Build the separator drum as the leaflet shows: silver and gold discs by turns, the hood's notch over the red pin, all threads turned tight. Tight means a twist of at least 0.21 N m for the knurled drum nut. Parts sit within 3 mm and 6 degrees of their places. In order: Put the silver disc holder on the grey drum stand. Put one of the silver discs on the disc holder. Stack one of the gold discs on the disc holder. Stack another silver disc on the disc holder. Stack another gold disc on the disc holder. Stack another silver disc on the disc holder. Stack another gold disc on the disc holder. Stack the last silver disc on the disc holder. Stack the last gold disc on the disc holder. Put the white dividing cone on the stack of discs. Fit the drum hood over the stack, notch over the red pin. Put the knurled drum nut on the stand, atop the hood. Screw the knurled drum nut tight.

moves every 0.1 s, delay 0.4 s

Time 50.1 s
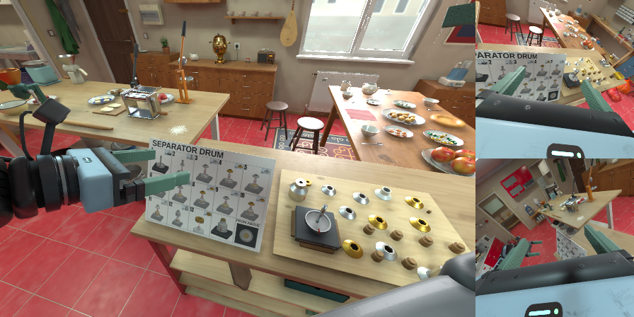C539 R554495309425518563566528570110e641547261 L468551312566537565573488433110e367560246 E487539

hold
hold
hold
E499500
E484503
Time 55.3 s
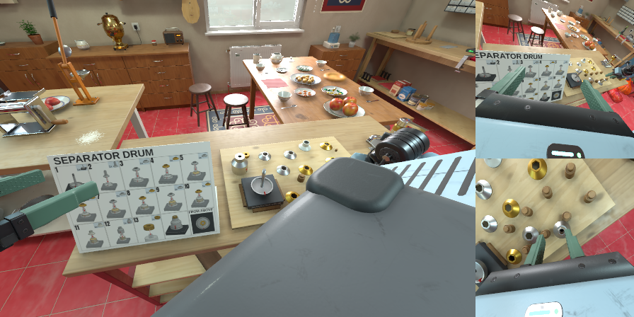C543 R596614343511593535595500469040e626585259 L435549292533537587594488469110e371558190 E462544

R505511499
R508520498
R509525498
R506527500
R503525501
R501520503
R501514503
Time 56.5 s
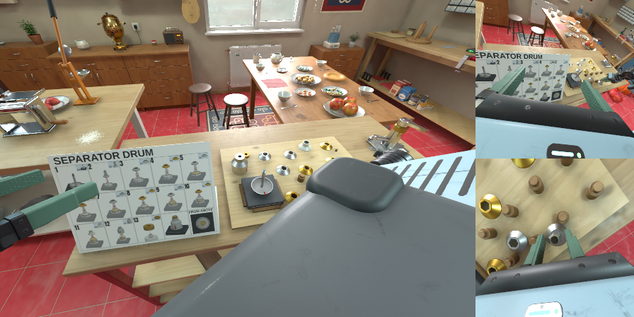C543 R600630344511593535595500469040e623588254 L435549292533537587594488469110e371558190 E462544

R500500500500500500475
hold
hold
hold
hold
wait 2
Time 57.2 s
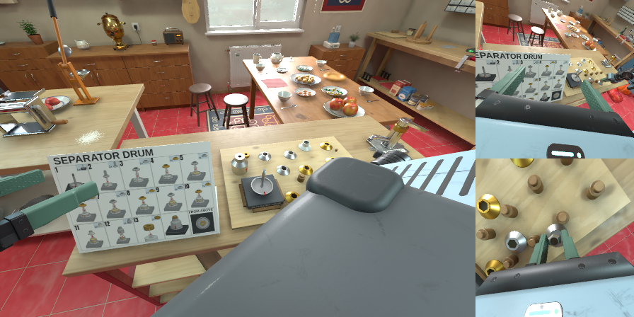C543 R600631344511593535595500469020e623588254 L435549292533537587594488469110e371558190 E462544

hold
R499494500500500500490
R498486499
R497474499
R494464499500499500500
R481462501500495500500e508488518
R466467503500492500500
R456472504500490500500
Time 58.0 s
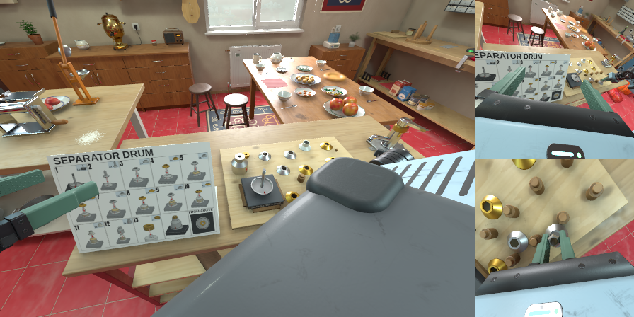C543 R600626344511593535595500469020e624587255 L435549292533537587594488469110e371558190 E462544

R452475504500488500500
R451477504499488500500
R451478504499488500500
R451478505500488501500
R451478504500488501500
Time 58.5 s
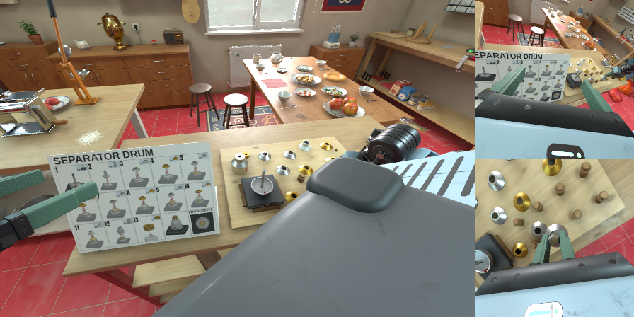C543 R584609345507593537598500481020e627582270 L435549292533537587594488469110e371558190 E462544

R450480504500489500500e491462553
R450484504500490500500e488453552
R451491504500491501500e483449547
R456497504500492501500
R469499503500495501500
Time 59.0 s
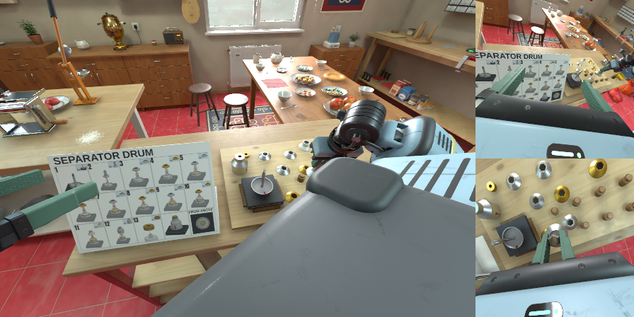C543 R558597347499593537600500503020e624568298 L435549292533537587595488469110e371558190 E462544

R481501502500497501500
R491501501
hold
hold
hold
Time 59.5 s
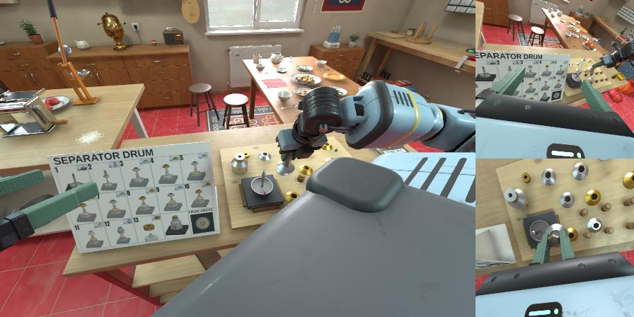C543 R537594349494593536599500517020e616545316 L435550292533537587594488469110e371558190 E462544

hold
R494501501
R486502501
R477503502
R472504503
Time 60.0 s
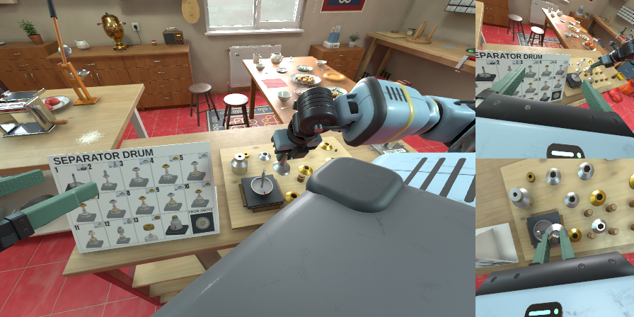C543 R535594349493593536598500518020e615545317 L435550292533537587594488469110e371558190 E462544

R475506502
R483509501500500500500
R492512501
R499514500
R501518500
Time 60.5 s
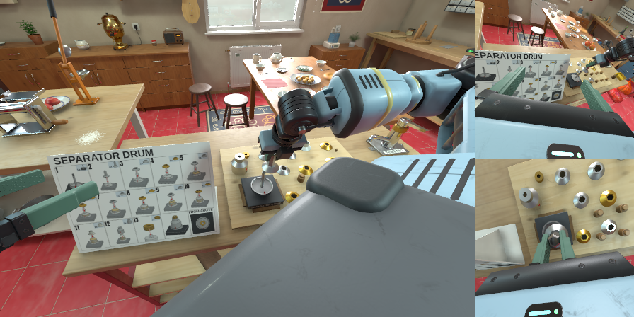C543 R524596351494593536598500518020e603528326 L435550292533537587594488470110e371558190 E462544

R500522500
R500526500e492506507
R500528500e492507507
R501528500e491508507 Le500502502
R501525500e490507506
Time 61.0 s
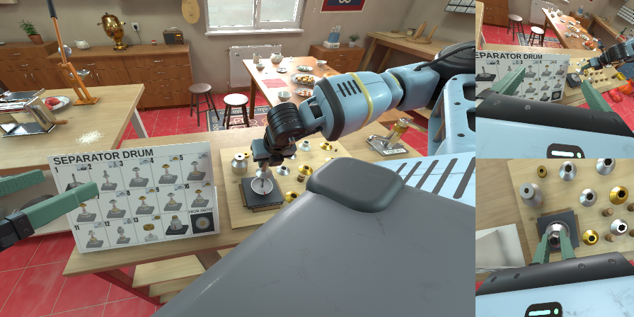C543 R522605351493593536598500518020e598527330 L435549292533537587594488469110e371558190 E462544

R500519500e492504505
R501514500
hold
hold
R501500500
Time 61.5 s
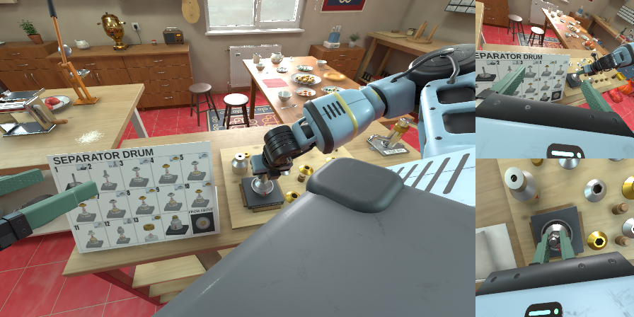C543 R522619351493593536598500518020e593530333 L435549292533537587594488469110e371558190 E462544

hold
R501500501500500499518
hold
hold
R500500500
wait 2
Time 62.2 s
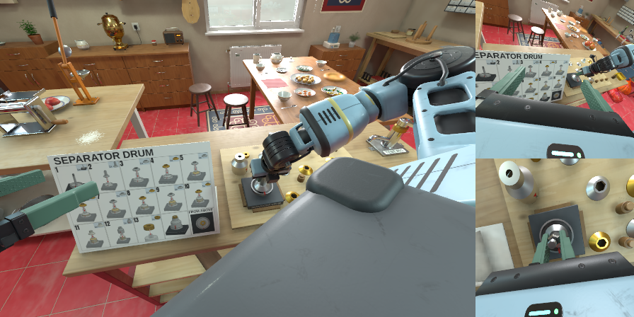C543 R522621351494593536598500518028e592531334 L435550292533537587594488469110e371558190 E462544

R500494499
R500486500
R500474501
R502464503500501501505
R509458509500502501500
R516458516501503500510
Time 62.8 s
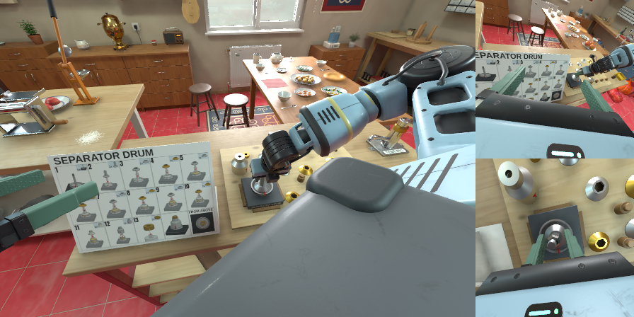C543 R522619351494593536598499518038e593530333 L435550292533537587594488469110e371558190 E462544

R525468526501505500500
R532481533502507500509
R535495537502508500500
R535506537502507500507
R532519533502506500500
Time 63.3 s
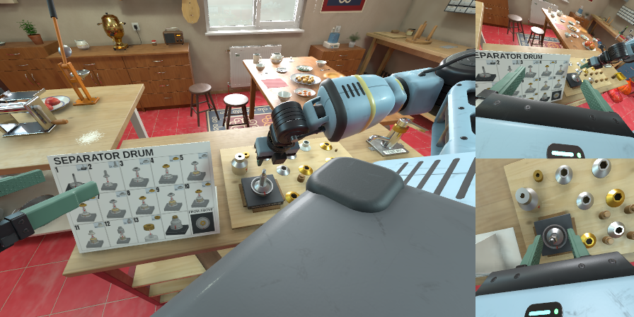C543 R527599356494592538599500515051e606532324 L435550292533537587594488469110e371558190 E462544

R528531528502506500500
R518541519502504499500
R509547510
R503547503501501500500e488490510
R501542500e486490513
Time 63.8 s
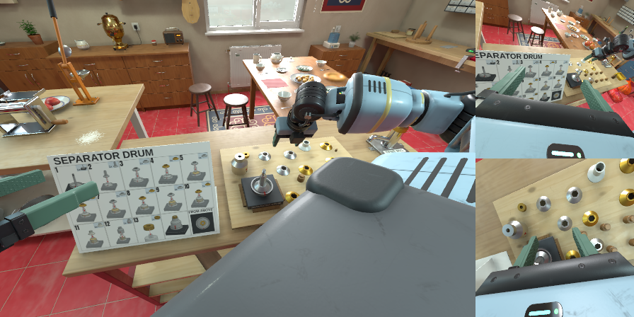C543 R545601374499591540600501502067e614545317 L435550292533537587594488469110e371558190 E462544

R500530499500500500500e486492512
R500518500
hold
R500502500
hold
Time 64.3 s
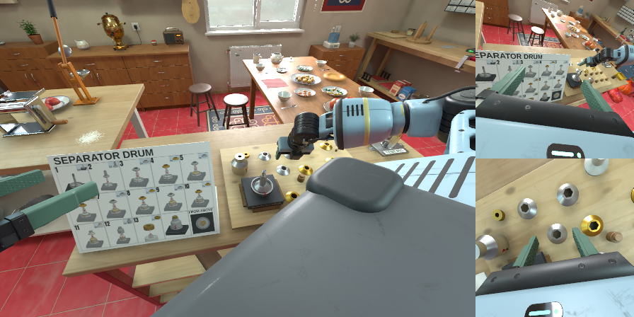C543 R549625378500591542600500499067e609540323 L435549292533537587594488469110e371558190 E462544

hold
hold
R500505500
R499512501
R500519502
R500522503
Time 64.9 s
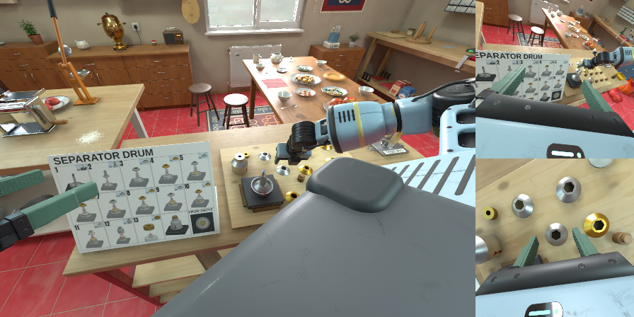C543 R549628378500591542600500499067e608539324 L435549292533537587594488469110e371558190 E462544

R500519504
R499513504
R500507502
R500502500
hold
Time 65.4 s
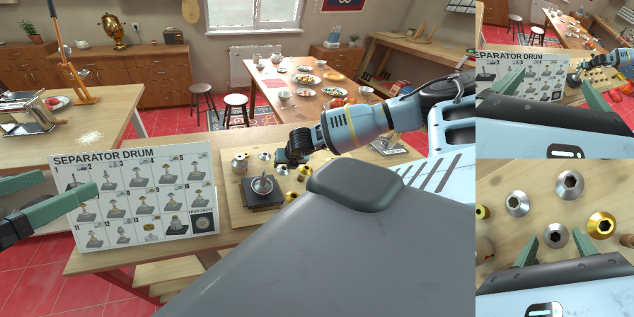C543 R549636379500591541600500499067e601538329 L435549292533537587594488469110e371558190 E462544

R500500500
hold
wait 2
R500500500500500500482
hold
hold
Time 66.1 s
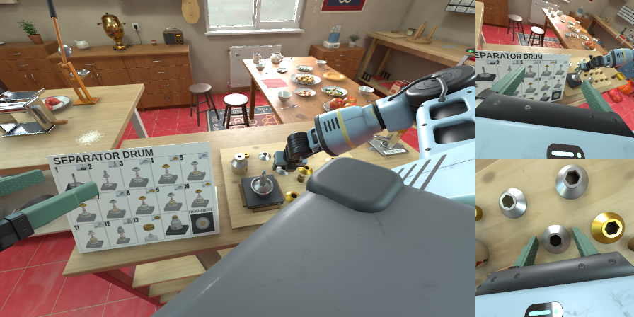C543 R548639380500591541600500499067e600538330 L435549292533537587594488469110e371558190 E462544

hold
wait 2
R500494500500500500490
R500486499
R497473497500498500500
R493464493500496500500
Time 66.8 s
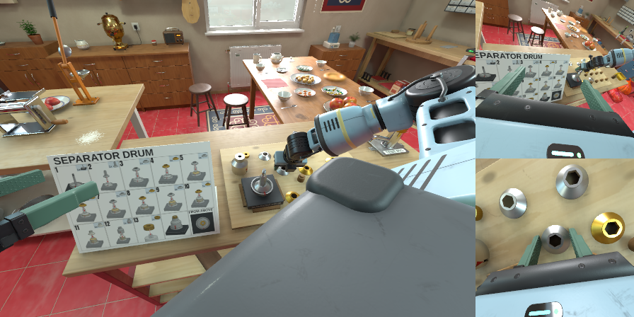C543 R548639380500591541600500499055e599538330 L435549292533537587594488469110e371558190 E462544

R485460484500492500500
R477460477500489500500
R474461473500487500500
R473462472500486500500
R472463472499486500500
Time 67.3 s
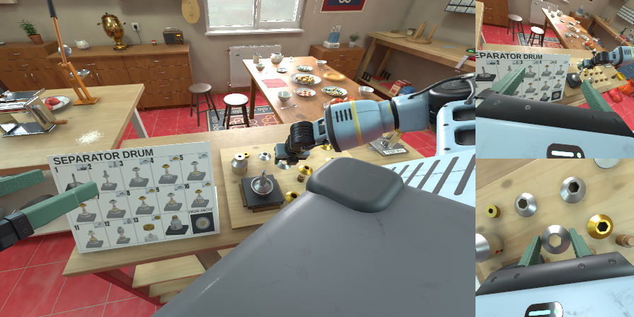C543 R545624376497591541600500505055e608539323 L435549292533537587594488469110e371558190 E462544

R472466471499486500500
R471479470500487500500e491484508
R472494470500489500500e485480512
R479504478499492500500e486483511
R487505487499495501500e489490507
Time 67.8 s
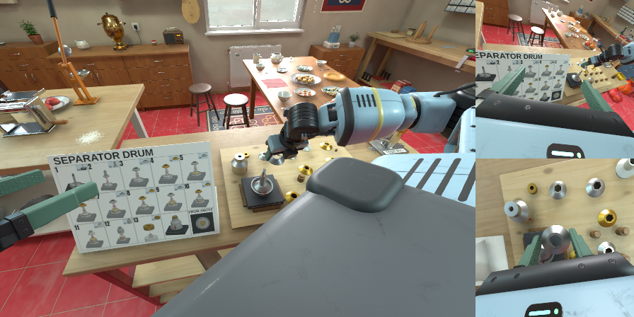C543 R531604361487591539595500530055e611538321 L435549292533537587594488469110e371558190 E462544

R494505494e495497504
hold
hold
hold
hold
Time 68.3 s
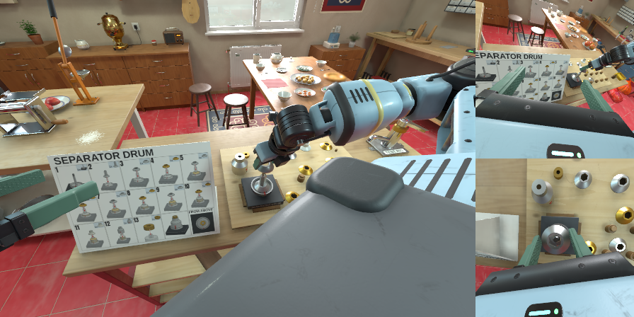C543 R521604351482591537591501542055e604531326 L435550292533537587594488469110e371558190 E462544

R501506500
R501513500
R501522500
R500527500
R500527500
R500523500
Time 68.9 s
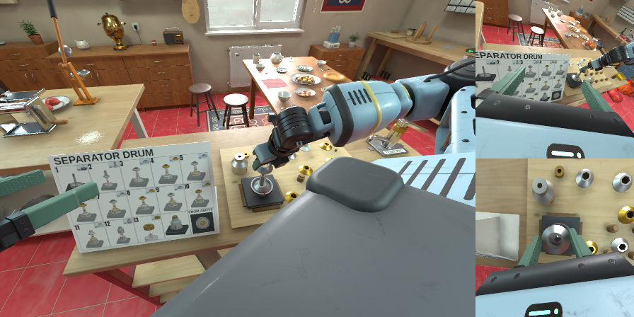C543 R521606351482591537591501542055e604532326 L435550292533537587594488469110e371559190 E462544

R501523500
R501524500
R500521500
R500516500
R500508500
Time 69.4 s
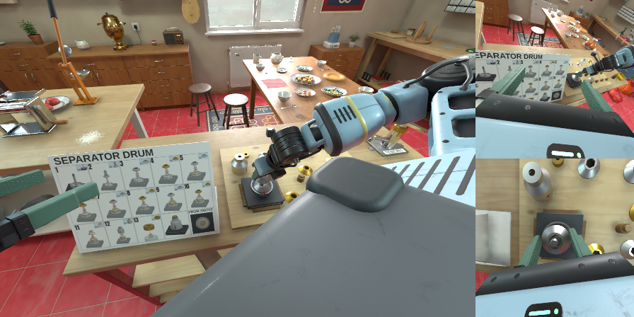C543 R521618351482591537591501542055e600532329 L435550292533537587595488469110e371558190 E462544

hold
R500500500
hold
hold
hold
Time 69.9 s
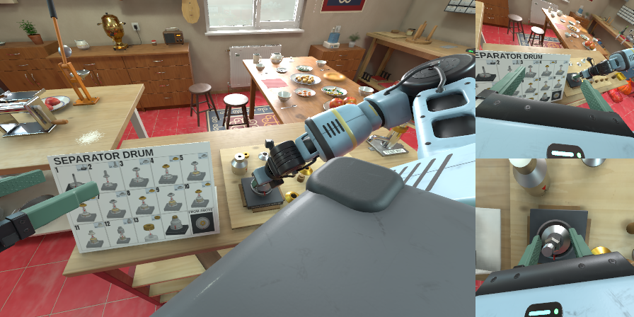C543 R521627351482591537591501542055e595534332 L435550292533537587594488469110e371558190 E462544

R500500500501499500513
hold
R500500499500500499500
hold
R500500500
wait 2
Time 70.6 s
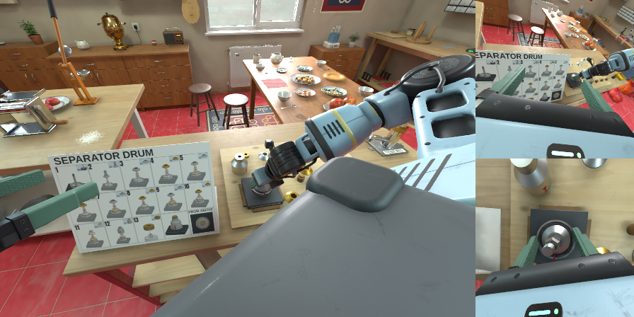C543 R521627351482591537590500543068e595534333 L435550292533537587594488469110e371559190 E462544

hold
R500494500
R500486501
R502473502
R505463503500501500500
R512456506500502501500
R520458511500503500500
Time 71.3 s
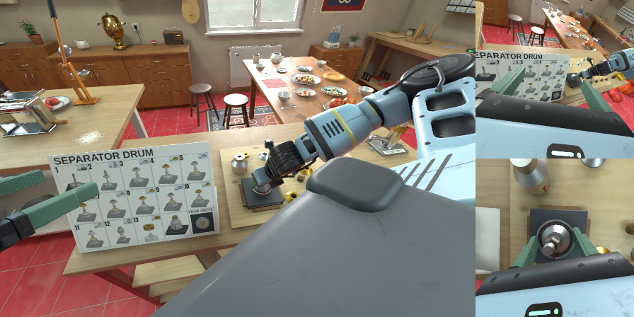C543 R521626351482591537590500543068e596533332 L435550292533537587594488469110e371558190 E462544

R531472516500505500500
R540489522500506500500
R545506524500507500500
R545518524500507499500e517546467
R544526523500507499500
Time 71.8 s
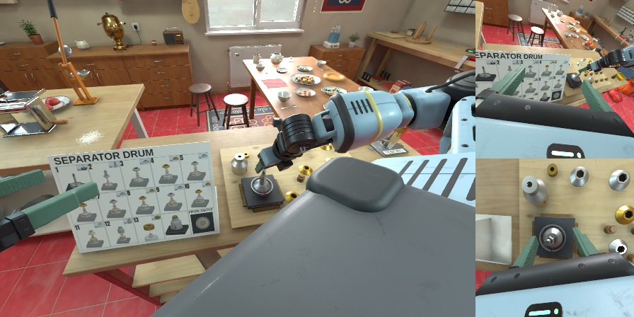C543 R528605355483591538592500540068e613543319 L435550292533537587594488469110e371559190 E462544

R542528522501506499500
R541529521501506499500
R540530521501506500500
R537528520500506500500
R532524517500505499500e502504493
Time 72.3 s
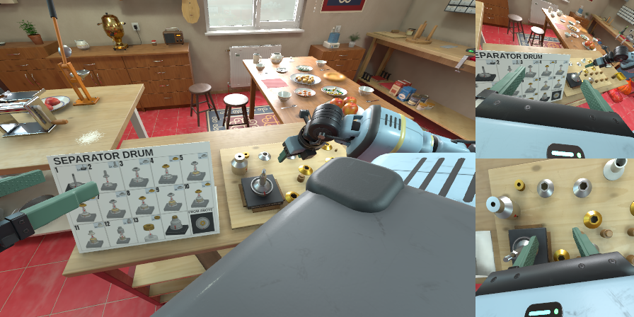C543 R551612367488591539596501528068e622567301 L435550292533537587594488469110e371558190 E462544

R523518512501503499500e502500496
R514512507e501502497
R507505503500501500500
hold
hold
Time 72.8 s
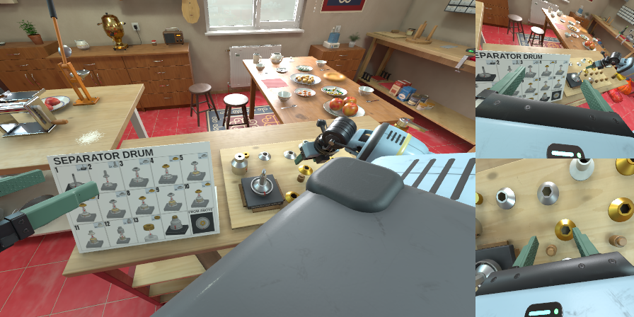C543 R570626377492591541598500519068e624572295 L435550292533537587594488469110e371558190 E462544

hold
hold
R500505501
R500511502
R500518502500501500500
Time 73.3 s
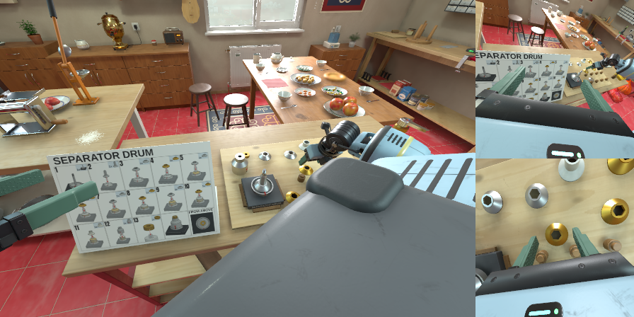C543 R573628378492591541598500518068e624572294 L435549292533537587594488469110e371558190 E462544

R500522503500502500500
R500520503
R500513504
R499506502
hold
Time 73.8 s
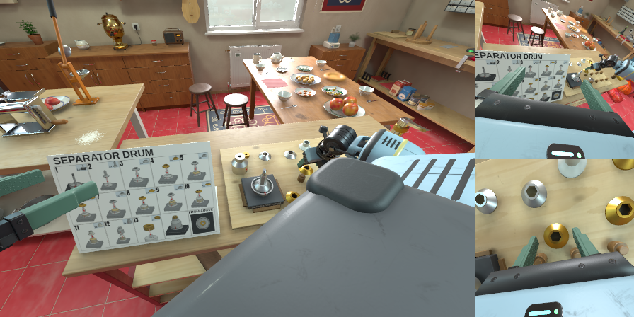C543 R573635379493591541599500517068e623573296 L435549292533537587594488469110e371558190 E462544

hold
hold
hold
R500501500500500500481
hold
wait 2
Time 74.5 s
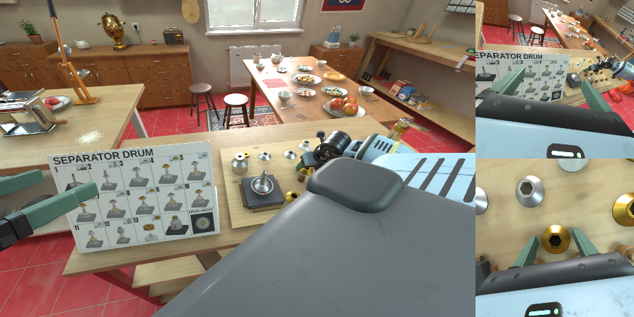C543 R573638380493591541599500516068e622574297 L435549292533537587594488469110e371558190 E462544

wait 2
R500493500500500500490
R499484499
R494472496500497500500
R486464493500494500500
R474463486500489500500
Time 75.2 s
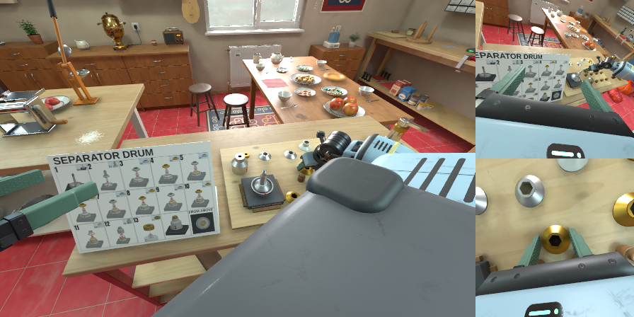C543 R573638380493591541599500516055e622574297 L435549292533537587594488469110e371558190 E462544

R462467480500484500500
R457470476500481500500e499486510
R456470476500480500500
R456470476500480500500
R457472475499481500500
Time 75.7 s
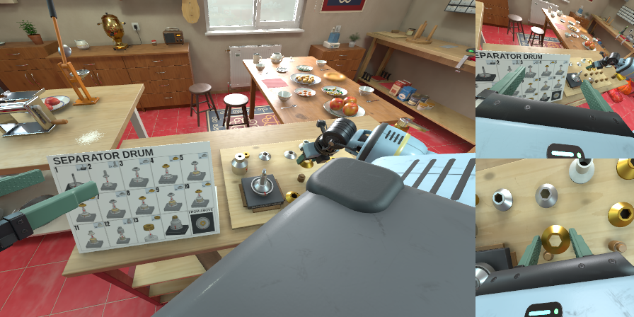C543 R565622375488591540596500528055e623570297 L435549292533537587594488469110e371558190 E462544

R457472476499481501500
R457475476500481501500
R458486476500482500500
R461498477500484500500
R471506483499488501500
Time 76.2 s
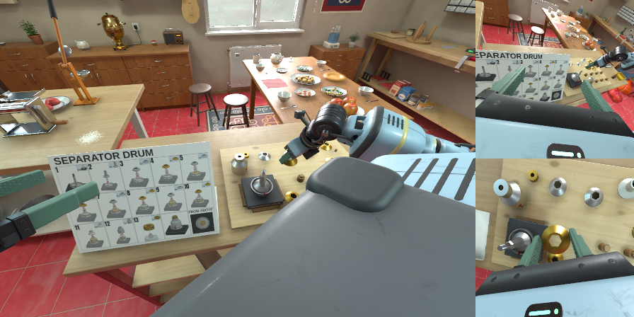C543 R541607363475591533580500560055e621560307 L435550292533537587594488469110e371559190 E462544

R482508490499493501500
R493506496
hold
R500500500
hold
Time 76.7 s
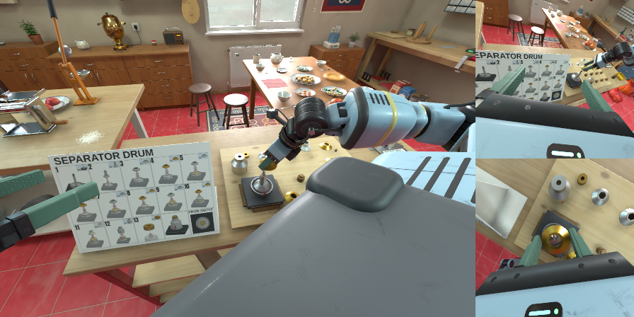C543 R522603352467591525560500580055e614542319 L435550292533537587594488469110e371559190 E462544

hold
hold
hold
R500506500e500503500
R500513500
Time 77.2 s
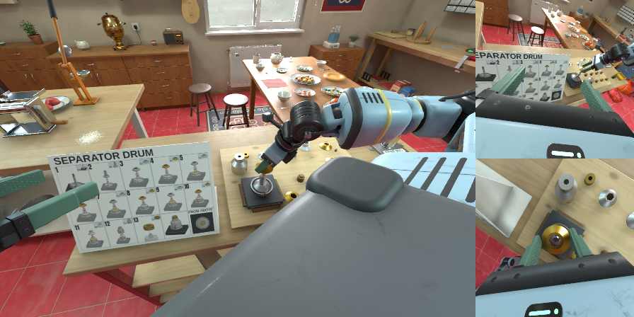C543 R520604351466591524559500581055e613542319 L435550292533537587594488469110e371559190 E462544

R500522500
R500526500
R500527499
R500523500
R500523500
R501524500
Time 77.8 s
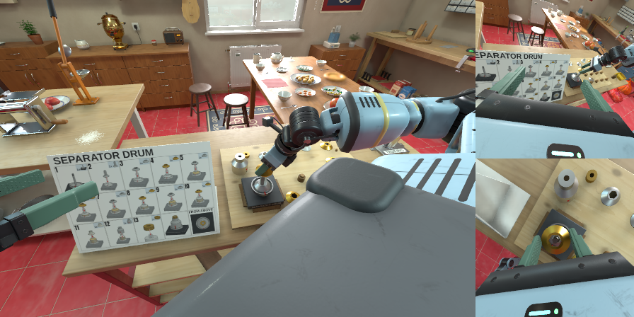C543 R521610351466591524559500581055e611540321 L435549292533537587594488469110e371558190 E462544

R501521500
R500516500
R500508500
R500502500
hold
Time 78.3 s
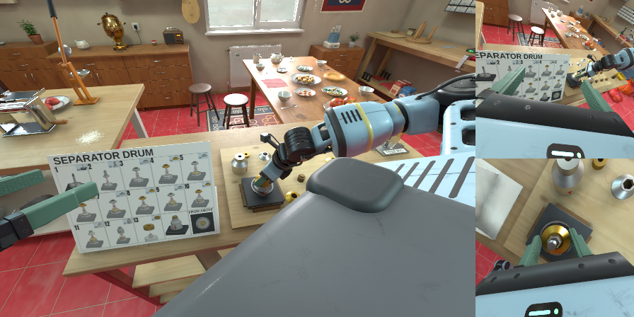C543 R521622351466591524559501581055e607537325 L435549292533537587594488469110e371558190 E462544

hold
R500500500500500500513
hold
hold
hold
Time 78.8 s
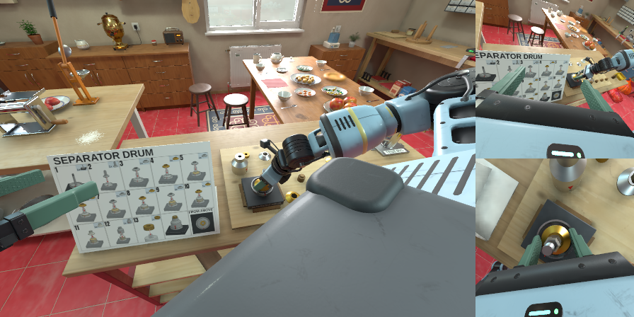C543 R521627351466591524559501581055e604536326 L435549292533537587594488469110e371558190 E462544

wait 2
R500494501
R500486501
R500474503500501500500e514506489
R501465508500503500500
R504464520500508500500
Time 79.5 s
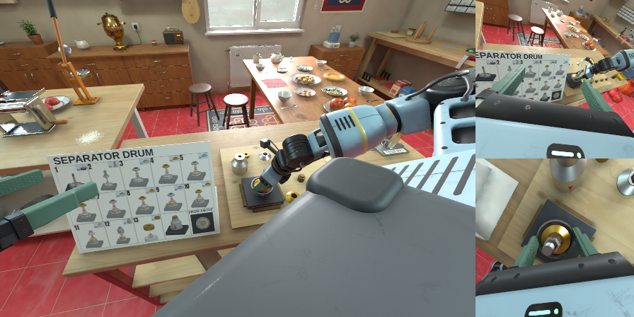C543 R521626351466591524559501581068e605536326 L435549292533537587594488469110e371558190 E462544

R507471532501513500500
R508486541501516500500
R509502545501517500500
R510515546501518501500
R510521545501518501500
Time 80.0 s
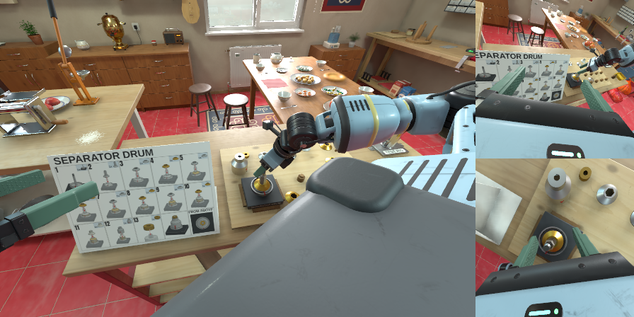C543 R522610359469591528568500574068e610539322 L435550292533537587594488469110e371558190 E462544

R510524545501518500500
R510525545501517500500
R509524541501515500500
R508522536501513500500
R506517525501509500500
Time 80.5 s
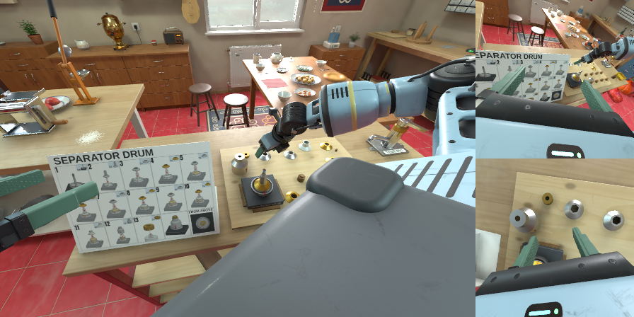C543 R527617383479590538588500548068e598531330 L435549292533537587595488469110e371558190 E462544

R504510515501505500500
R502504507
R501501502500501500500
hold
R500500500
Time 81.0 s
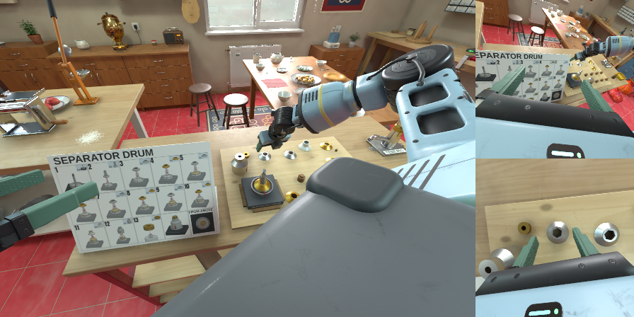C543 R531628399487590542596500529068e586532337 L435549292533537587594488469110e371558190 E462544

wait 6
R501500500
hold
hold
hold
R500506500
